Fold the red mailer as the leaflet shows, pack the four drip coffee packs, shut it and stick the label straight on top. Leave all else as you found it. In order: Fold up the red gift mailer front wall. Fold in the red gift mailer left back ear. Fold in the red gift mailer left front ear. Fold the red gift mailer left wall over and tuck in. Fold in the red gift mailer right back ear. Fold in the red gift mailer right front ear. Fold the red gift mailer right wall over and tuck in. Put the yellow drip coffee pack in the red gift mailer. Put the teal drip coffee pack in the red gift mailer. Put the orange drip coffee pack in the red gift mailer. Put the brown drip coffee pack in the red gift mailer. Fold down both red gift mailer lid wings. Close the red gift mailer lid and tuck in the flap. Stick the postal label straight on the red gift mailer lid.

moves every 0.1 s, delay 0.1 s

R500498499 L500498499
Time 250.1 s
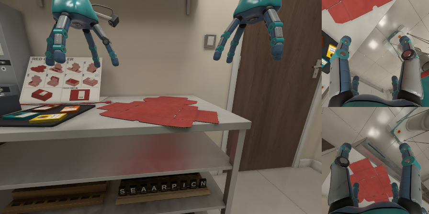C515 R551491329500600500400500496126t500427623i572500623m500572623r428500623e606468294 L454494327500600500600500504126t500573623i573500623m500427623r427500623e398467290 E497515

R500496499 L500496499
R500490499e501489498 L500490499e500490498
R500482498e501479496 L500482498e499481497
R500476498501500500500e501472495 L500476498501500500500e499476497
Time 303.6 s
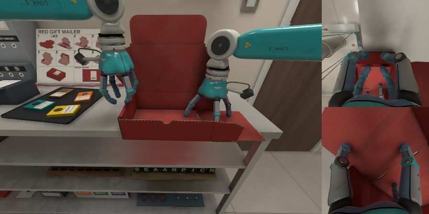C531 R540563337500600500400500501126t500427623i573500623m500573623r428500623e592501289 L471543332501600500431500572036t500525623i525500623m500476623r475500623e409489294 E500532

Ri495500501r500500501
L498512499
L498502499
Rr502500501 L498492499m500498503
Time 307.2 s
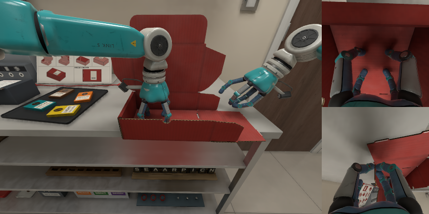C531 R562554344447584513425461447010t500487623i511500622m500511622r443500624e620503271 L495562331501600500431501572060t500537623i537500623m500463623r464500623e434497294 E500532

R503501510502493508500r510500499
R501501511502493508500r511500500
R501501513501493507500r512500500 Li500500501r494500501
R500502517501493507500r512500500
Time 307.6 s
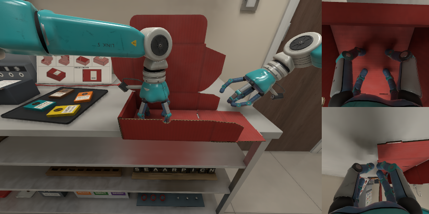C531 R563555348436576509436454439012t500487623i513500623m500513623r454500623e615506274 L495562331500600500431501572060t500537623i537500623m500464623r465500623e434497295 E500532

R499503518501494508500r512500500
R498502516501495507500r512500500
R498502516501495506500r512500500 Lr493500501
R498502514500496505500r512500500
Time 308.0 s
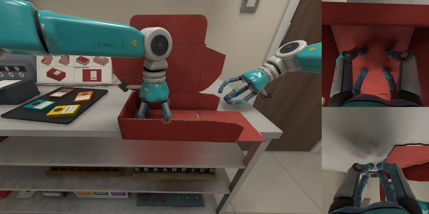C532 R563555354427568504448448432012t500487623i513500623m500513623r467500623e604506282 L495562331500600499431501572060t500537623i537500623m500464623r464500623e434497294 E500532

R498501508500498503500r513500500
Rr513500500 Lm500498501r493500501
Rt500508496i488500494m500488494r511500495
Rt500500499i499500500m500500499r507500500
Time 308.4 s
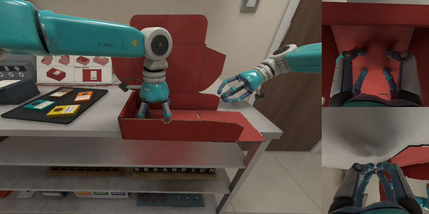C532 R561556358423564501454446430012t500487623i513500623m500513623r480500624e593502289 L495562331500600499431501572060t500537623i537500623m500464623r464500623e434497294 E500532

Rt500499500i501500500m500502500r503500500 Li501500500r492500501
Rt500496502m500505502 Lm500498501
R495500500i503500501
R481501499
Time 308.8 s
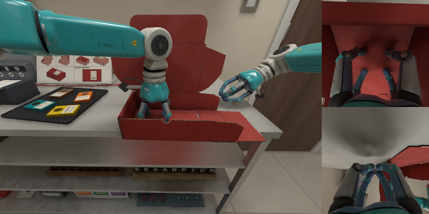C532 R562556358423564501453446430010t500488623i511500623m500512622r487500623e593502289 L495562331500600499431501572060t500537623i537500623m500464623r464500623e434497294 E500532

R470503498 Li500500501
R466503498
R471501494 Lr491500501
R485501481
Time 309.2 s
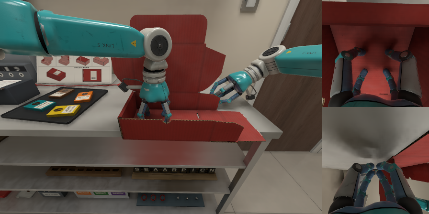C532 R550557357424564501453446430011t500487623i512500623m500512623r487500623e594506287 L495562331501600500431501572060t500537623i537500623m500463623r464500623e434497294 E500532

R496500470
R497500464500501500500
R492499465500502500500
R484499469500508501500 Lm500497502r493500502
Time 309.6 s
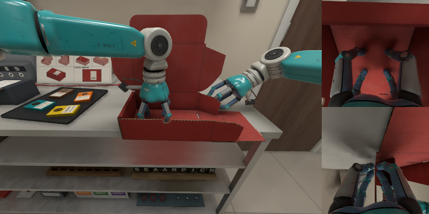C532 R546557346424565502452446430011t500487623i512500623m500512623r487500623e607512277 L495562331501600500431501572060t500537623i537500623m500464623r463500623e434497294 E500532

R476499475500514501500m500502501
R471500483499518500500
R469500491499521500500e504506491
R468499499500523500500m500503501e495508497
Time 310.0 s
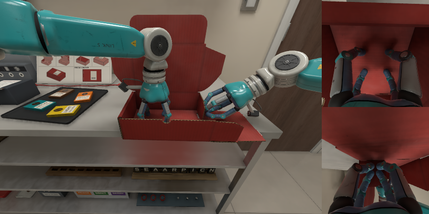C531 R536557335426565517440446441010t500487623i512500623m500511623r487500623e616515267 L495562331501600500431501572060t500537623i537500623m500464623r462500623e434497295 E500532

R469499506500522501500m500501500e487510503 Lr494500502
R475498512500516501500e483509507
R483499513500510501500m500499500e484507507
R492500509r499500501 Li500500501
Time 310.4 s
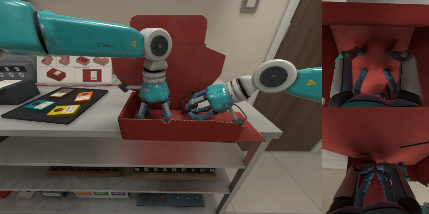C531 R524557337434564538425446461012t500487623i512500623m500513623r488500623e611519268 L495562331501600500431501572060t500537623i537500623m500464623r462500623e434497295 E500532

R501501502500500500500
R513500494500493499500
R523500489499487499500r499500501 Lr495500501
R528500491499484500500 Lm500496501
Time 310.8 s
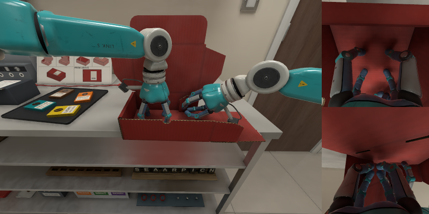C531 R524557338433564538426446461012t500487623i512500623m500513623r488500623e611519268 L495562331501600500431501572060t500537623i537500623m500464623r462500623e434498294 E500532

R529500495500482500500r499500500
R530500500500482500500
R532498502500482500500
R540493496499483497500
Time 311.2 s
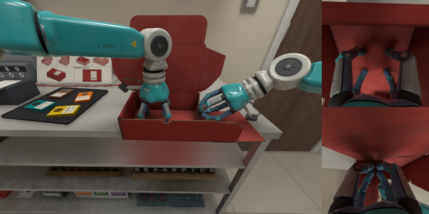C531 R536557334426565520437446444012t500487623i512500623m500513623r487500624e617514266 L495562331501600500431501572060t500537623i537500623m500464623r462500623e434497294 E500532

R545490485499485494500
R541493472500489494500 Lr496500501
R532498460500494496500r501500500
R521502452499499500500 Li500500502
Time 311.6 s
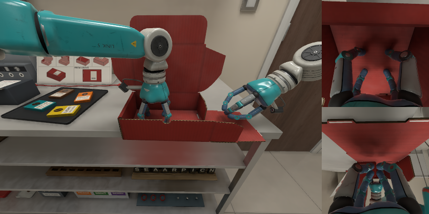C532 R554554327428570503448450431012t500487623i512500623m500513623r487500623e625508262 L495562331501600500431500572060t500537623i537500623m500464623r462500623e434497294 E500532

R510504449499502503500
R497505448500505505500
R485505453500506506500
R467505472500504505500e500512487
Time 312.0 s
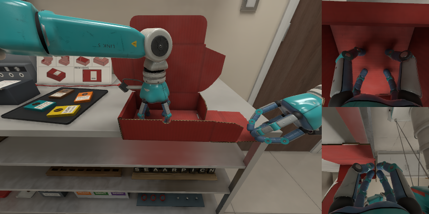C531 R559556305427568505447448433012t500487623i512500623m500513623r488500623e637504244 L495562331500600500431500572060t500537623i537500623m500464623r462500623e434497294 E500532

R458504495e487520510 Li500500501m500495502r497500502
R474501518e485515521
R494497533
R501496538499501496500 Lr497500501
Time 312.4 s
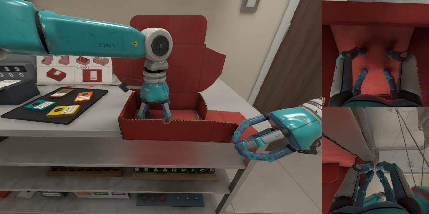C531 R545557301424564508447446434012t500487623i512500623m500513623r488500623e634510245 L495562331500600500431500572060t500537623i537500623m500464623r463500623e434497294 E500532

R496494538499500490500r499500500
R484494533498499485500
R473494526498499482500 Lm500495501
R466495516499498482500r497500501 Lr498500501
